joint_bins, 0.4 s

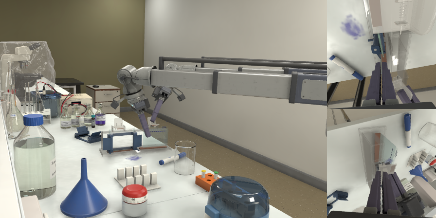R joints -1 151 156 40 -82 -30, 788 -5 116, 14 64 -76, -51 70 50, 3. L joints -5 209 200 13 -105 -137, 790 51 72, -28 -20 -94, 59 -81 0, 2. Torso joints 706. Camera 412 1159 395, 27 -94 -19, -96 -28 4

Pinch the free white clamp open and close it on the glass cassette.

128 128 128 128 128 128 0 128 130 130 128 128 128 0 128
